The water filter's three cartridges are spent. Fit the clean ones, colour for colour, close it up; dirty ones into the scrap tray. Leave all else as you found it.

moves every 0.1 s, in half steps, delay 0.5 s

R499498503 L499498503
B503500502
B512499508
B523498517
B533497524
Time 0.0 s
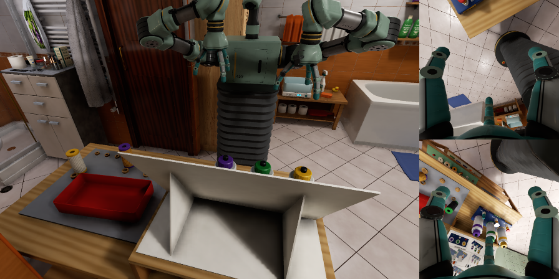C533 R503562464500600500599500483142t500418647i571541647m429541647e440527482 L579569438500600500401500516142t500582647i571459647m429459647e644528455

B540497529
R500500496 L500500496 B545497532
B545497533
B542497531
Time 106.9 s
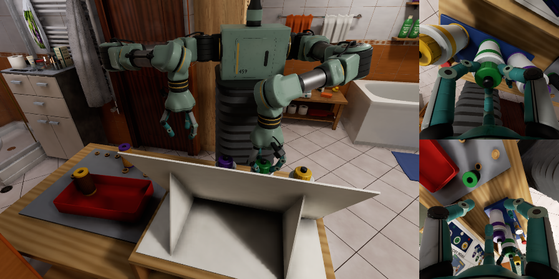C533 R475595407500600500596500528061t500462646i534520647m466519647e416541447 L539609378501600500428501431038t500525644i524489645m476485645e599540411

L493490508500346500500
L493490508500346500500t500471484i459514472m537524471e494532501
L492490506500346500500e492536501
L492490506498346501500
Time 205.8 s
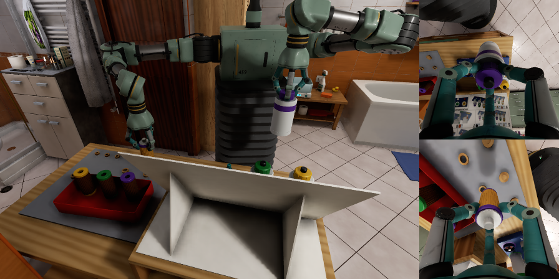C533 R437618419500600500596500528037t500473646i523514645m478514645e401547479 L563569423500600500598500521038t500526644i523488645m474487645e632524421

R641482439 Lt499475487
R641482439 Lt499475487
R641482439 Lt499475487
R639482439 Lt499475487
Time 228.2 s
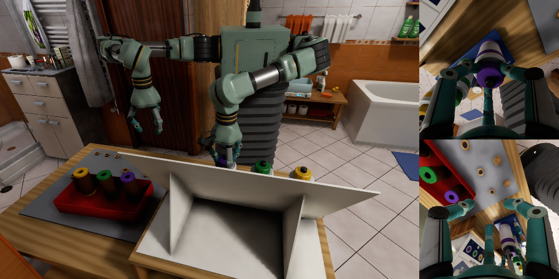C533 R445595415500600500596500528061t500461647i534519647m467519647e403539472 L510611385500600499411501546038t500527645i521487645m476484646e572536416

Lt500506500i507497500m496498499
L501498502500480500500t500505501i508497500m496499499
L501498502500432500500t500504501i507497501m496499500
L503498503500388500500m498500500e497514499
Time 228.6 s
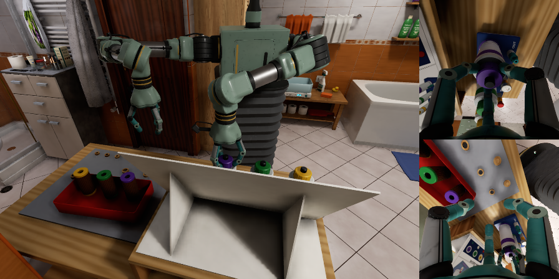C533 R445595415500600500596500528061t500461647i534519647m467519647e404539472 L509610386500600499473501596042t500528645i523486646m474482647e572535416

L503498503498362501500t500502501i501499501
L505498502498352501500m500501500
L503496503498348501500
L503496503500348500500
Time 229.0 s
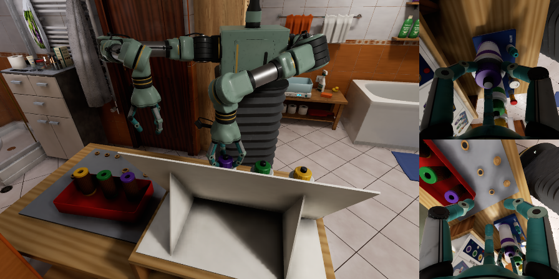C533 R445595415500600500596500528061t500461647i534519647m467519647e404539472 L509610386500600500489500599053t500534645i528483646m470481646e572535416

L502496504500346500500
L502498504500346500500
L502498504500346500500e497520499
L503498503500346500500
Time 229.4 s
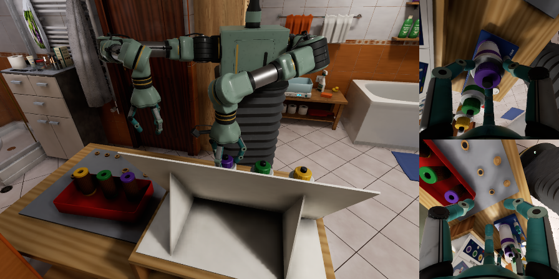C533 R445595415500600500596500528061t500461647i534519647m467519647e404539472 L509611386500600500431500572058t500537647i532482647m468481646e572536416

L503498503500346500500
L503496503499346498500
L502498504499348498500
L502498504499348498500
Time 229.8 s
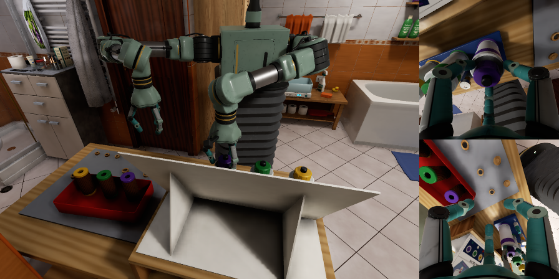C533 R445595415500600500596500528061t500461647i534519647m467519647e404539472 L509610386500600500400500497058t500537647i532481647m468482646e572537416

L502498504500346500500
L503496503498346501500
L503496503498346501500
L503496503500346500500
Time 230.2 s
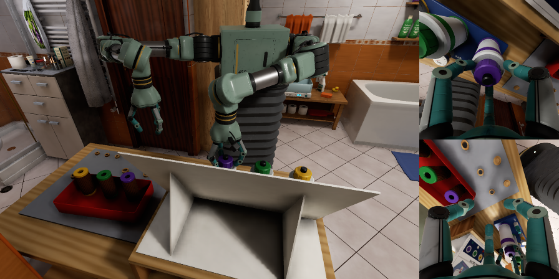C533 R445595415500600500596500528061t500461647i534519647m467519647e404539472 L510610386500600500436500423058t500537647i532482647m468482646e573539415

L503498503500346500500e493526499
L503498503500346500500
L503498503500346500500
L502498504500346500500t500491500i493504500m507504501
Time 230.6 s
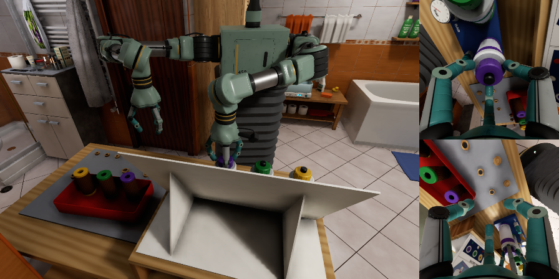C533 R445595415500600500596500528061t500461647i534519647m467519647e404539472 L509610386500600500514500401058t500537647i532482647m468482646e573541415

L502496504500348500500t500488500i490506500m510505501
L502496504500372500500t500497500i498501500m501501500
L502498505500416500500t500489496i487507495m513508495
Lt500476488i473516483m528517483
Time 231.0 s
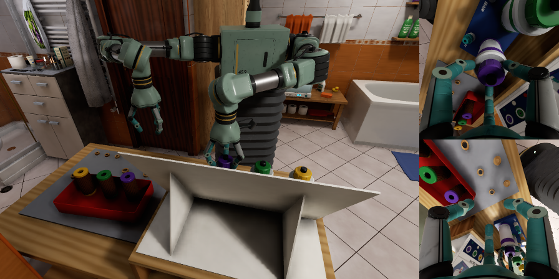C533 R445595415500600500596500528061t500461647i534519647m467519647e404539472 L510610386500600500583500444058t500537647i532482647m468482646e574544415

Lt500464479i461523469m541524469
L501496506500520500500i464521471
L499494507500568500500t500467481i464521472
L499494507500612500500i465522473
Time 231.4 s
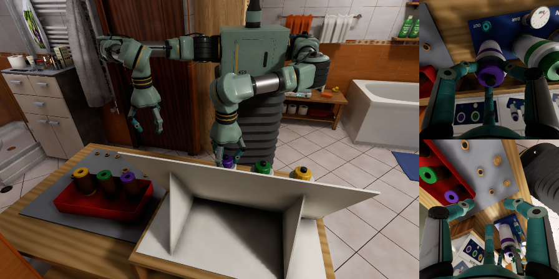C533 R446595415500600500596500528061t500461647i534519647m467519647e404539472 L510610386500600500598500522045t500532648i525485647m474484647e575547414

L498494505501640502500t500468482
L498494505501652502500
L498494505501656502500
L498494505500658500500
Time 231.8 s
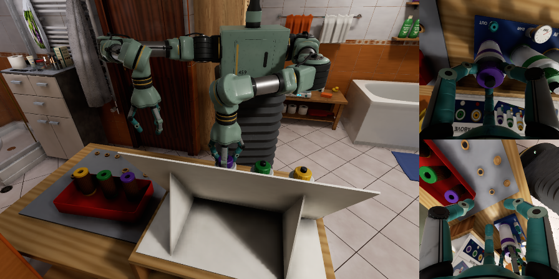C533 R446595415500600500596500528061t500461647i534519647m467519647e404539472 L510611386500600500593500537039t500528645i521487644m475486645e575548414

L498494505500658500500m539520472
L498494505500658500500
L498494505501656502500
L498494505501656502500
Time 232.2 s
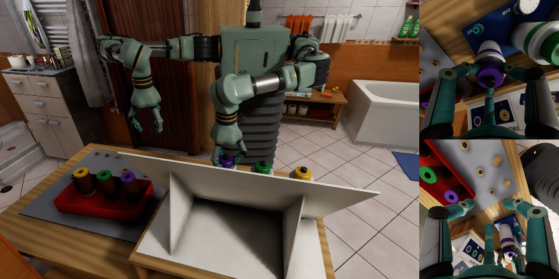C533 R446595415500600500596500528061t500461647i534519647m467519647e404539472 L510611386500600500597500474039t500529645i521487644m475487645e575545414

L496494506501658502500
L496494506500658500500
L496494506500658500500i463521471m538522472e486496504
L496494506500658500500
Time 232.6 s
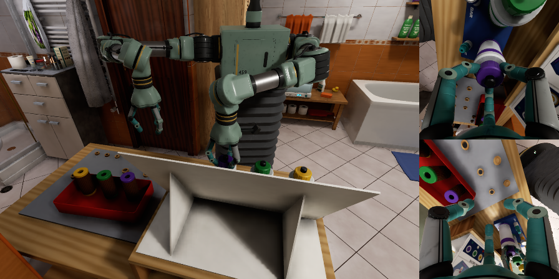C533 R446595415500600500596500528061t500461647i534519647m467519647e404539472 L510611386501600500545500411039t500529645i522487644m476486645e574542415

L496494506501658502500
L497494508501658502500
L497494508501658502500
L497494508501658502500
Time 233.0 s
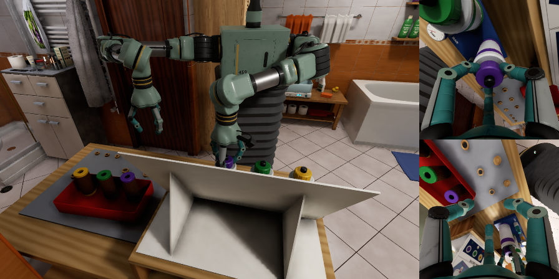C533 R446595415500600500596500528061t500461647i534519647m467519647e404539472 L510611386500600500464500407039t500528645i523487644m477485645e573540415

L497494508501658502500
L497494508501656502500
L497494508500656500500
L497494508500650500500
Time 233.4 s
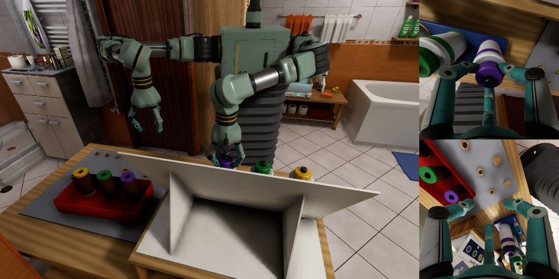C533 R446595415500600500596500528061t500461647i534519647m467519647e404539472 L510611386501600500407501464039t500528645i523487644m477485645e573538415

L497494508500640500500
L497494508503612501500
L497494508503572501500
Lt500469484i464524471m540522471
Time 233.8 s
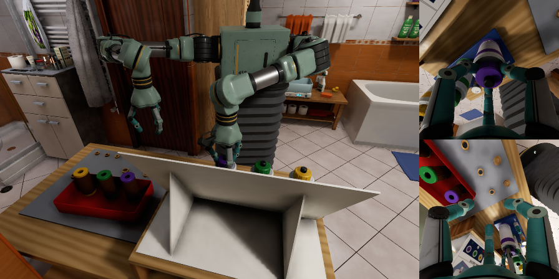C533 R445595415500600500596500528061t500461647i534519647m467519647e404539472 L510611386500600500411500545039t500528645i522486644m476485645e573537415

hold
Lt500470484i466525472m541520471
hold
hold
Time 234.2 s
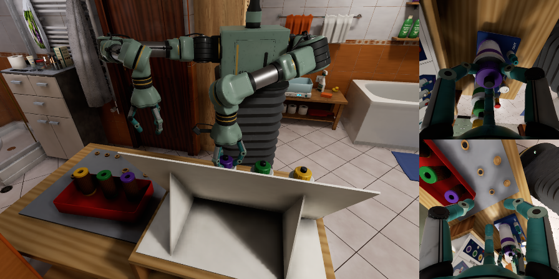C533 R445595415500600500596500528061t500461647i534519647m467519647e404539472 L510611386500600499465501594039t500527645i521485644m475486645e572536416

L500494509501524502500m542519471
L500494509501544502500
L500494509501562502500
L500494509501566502500i467526472m543518471
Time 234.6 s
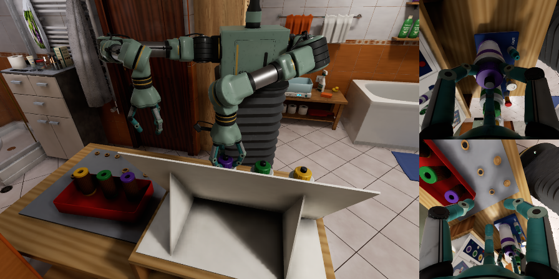C533 R445595415500600500596500528061t500461647i534519647m467519647e404539472 L510611386501600500479501598039t500527645i520485644m474487645e572535416

L501494508501552502500
hold
Li469529471m544515470
hold
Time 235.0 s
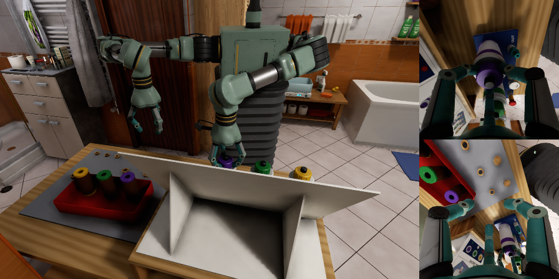C533 R445595415500600500596500528061t500461647i534519647m467519647e404539472 L510611386500600499491501600039t500527645i520484644m473487645e572535416

Li470531471m546513470
hold
L499494507501510502500
L499494507501528502500
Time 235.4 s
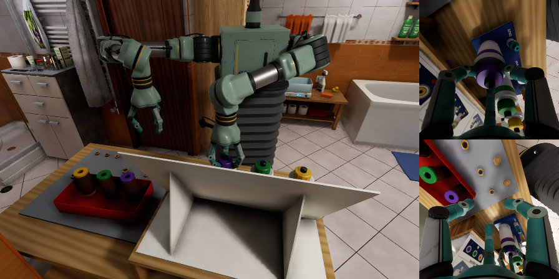C533 R445595415500600500596500528061t500461647i534519647m467519647e404539472 L510611386500600499514501599039t500527645i518482644m472489645e572535416

L500494509500546500500t499470484i471532471m547513469
L501494508500544500500
Lt499470484i473534471m546513469
Lt499470484i475536471
hold
Lt499470484i476538470m547511469
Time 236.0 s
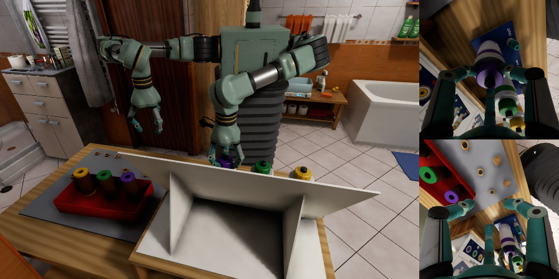C533 R445595415500600500596500528061t500461647i534519647m467519647e404539472 L510611386500600500517500598039t500527645i518482644m473488645e572535416

L501494508501510502500
Lt499470484i477539470m547510469
hold
Lt499476489i479533477m540511477
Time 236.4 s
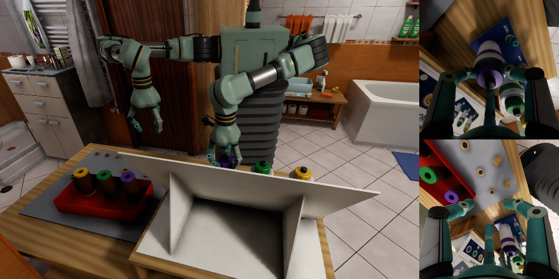C533 R445595415500600500596500528061t500461647i534519647m467519647e404539472 L510612386501600500532500595038t500527645i515481643m473488645e572535416

L501494508499502503500t500492497i490511494m514504495
L501494508498494501500t500501500i501500500m499500500
L503494507500488500500t500502500i502499500m499499500
L502494505500484500500t500503500i503499500m498499500
L502494505501488502500t500504500i503499500m498499500
Lt500505501i509499501m497498500
L503486503t500514501i519497502m490493500
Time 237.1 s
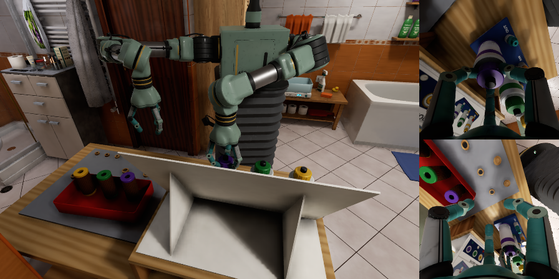C533 R445595415500600500596500528061t500461647i534519647m467519647e404539472 L510611386500600500532500595038t500528645i515480643m473488645e572535416

L503472503t500515501i520497502m486490500
L503446501t500512501i516498502m490492501
L504422505m496496501
L522404514
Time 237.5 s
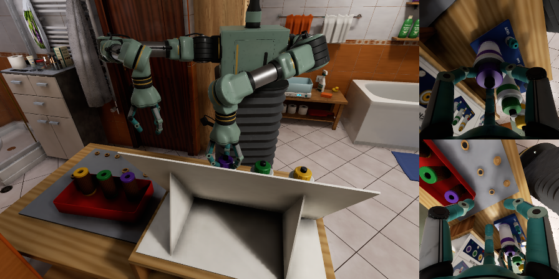C533 R445595415500600500596500528061t500461647i534519647m467519647e404539472 L509611386500600500524500597046t500531645i518478644m470485646e572535416

L546398530t500501500i502500500
L576412547
L601430560e609442495
L615446567
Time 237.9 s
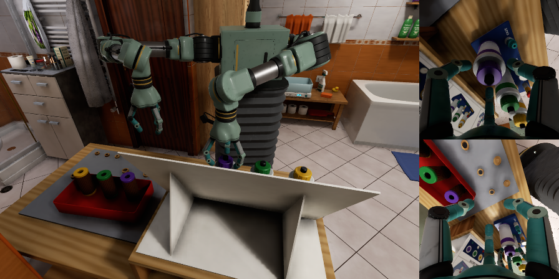C533 R445595415500600500596500528061t500461647i534519647m467519647e404539472 L510608386500600500523500597076t500546646i537476646m458477646e572533416

L619454569
L611460566
L598466561
L576474547
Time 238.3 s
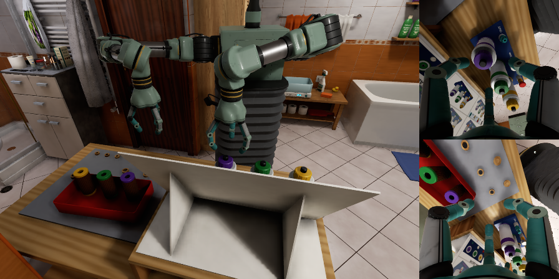C533 R445595415500600500596500528061t500461647i534519647m467519647e404539472 L514593390499600500523501597080t500548647i541476647m458476647e580521417

L553480535
L531488521
hold
hold
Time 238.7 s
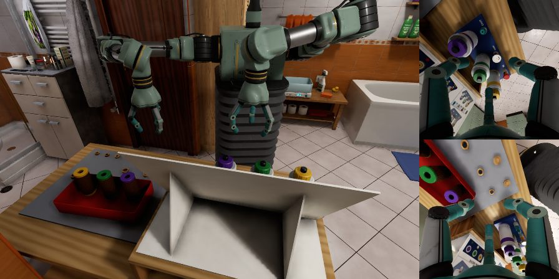C533 R446595415500600500596500528061t500461647i534519647m467519647e404539472 L532585400499600499523501597080t500548646i541476647m458476647e600513418

hold
hold
hold
hold
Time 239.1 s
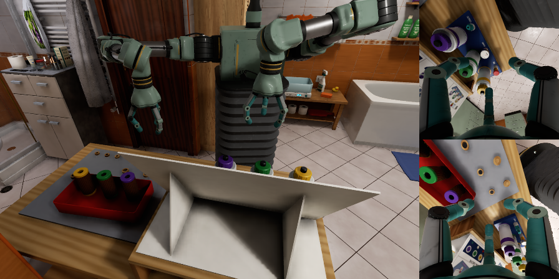C533 R445595415500600500596500528061t500461647i534519647m467519647e404539472 L542582406499600499523501597080t500548646i541476647m458476647e610510420

hold
hold
hold
hold
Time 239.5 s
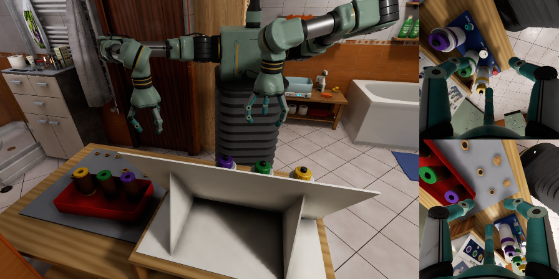C533 R445595415500600500596500528061t500461647i534519647m467519647e404539472 L542582406499600500523500597080t500548646i541476647m458476647e611510420

hold
hold
hold
hold
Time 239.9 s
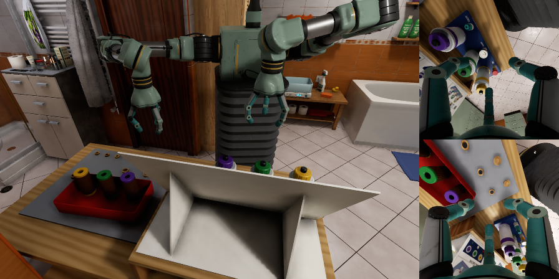C533 R445595415500600500596500528061t500461647i534519647m467519647e404539472 L542582406499600500523500597080t500548646i541476647m458476647e611510420

done
